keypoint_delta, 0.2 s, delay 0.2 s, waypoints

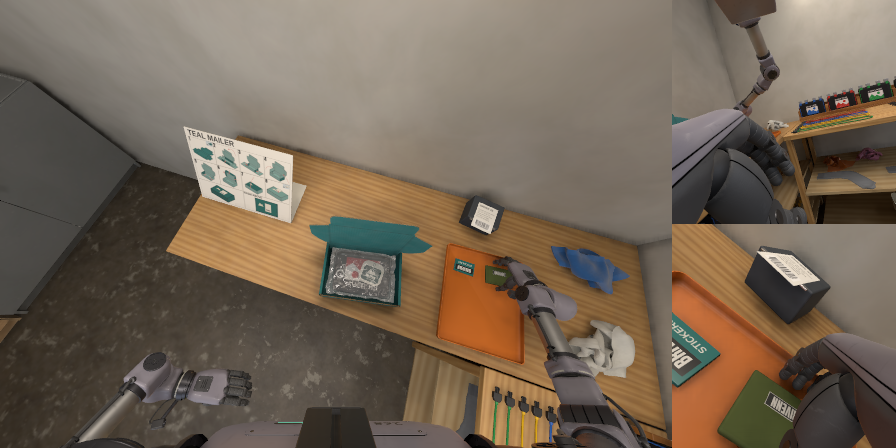R 621 868 126, -3 100 2, 23 -1 97, 85, tips 15 -3 124, 25 97 125, 5 96 124, -15 98 122, -38 94 107. L -272 776 -234, 56 76 -35, -83 53 -17, 30, tips 15 -24 124, 23 -70 125, 5 -69 125, -13 -69 122, -33 -71 109. Base. Head 0 69. Camera 1686, 0 93 36, 100 0 0

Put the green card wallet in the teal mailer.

R500503499501499507497500489t500506500i500495500m500494501r500495500l502490503 L500501499t500500500i500500500m500500500r500499500l500500500 B500500500 E500500
